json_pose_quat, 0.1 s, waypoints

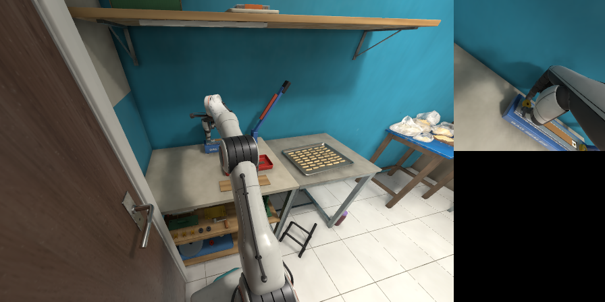R 865 -107 912, 0 1 -100, 99 -11 0, 9, tips 21 44 176, 22 85 178, 9 64 89, -14 61 80, -31 59 72. Camera 23 121 1423, 74 -32 -59, -40 -92 0
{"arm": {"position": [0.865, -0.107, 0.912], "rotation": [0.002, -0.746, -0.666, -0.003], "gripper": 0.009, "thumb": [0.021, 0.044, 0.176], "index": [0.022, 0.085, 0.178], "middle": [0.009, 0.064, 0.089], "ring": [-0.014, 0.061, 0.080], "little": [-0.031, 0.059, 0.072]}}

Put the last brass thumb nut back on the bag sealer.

{"arm": {"position": [0.865, -0.107, 0.905], "rotation": [0.000, -0.750, -0.661, -0.001], "gripper": 0.000, "thumb": [0.024, 0.064, 0.170], "index": [0.025, 0.067, 0.172], "middle": [0.009, 0.062, 0.090], "ring": [-0.014, 0.062, 0.079], "little": [-0.030, 0.059, 0.073]}}
